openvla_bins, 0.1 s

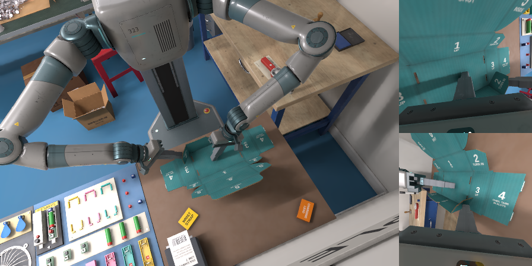R -86 96 1042, 76 9 64, -55 63 55, 0. L 63 107 1053, -31 61 73, -89 9 -45, 0. Base. Camera 999, -12 -46 -88

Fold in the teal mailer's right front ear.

138 126 129 129 128 128 0 128 128 128 121 132 126 1 128 128 128
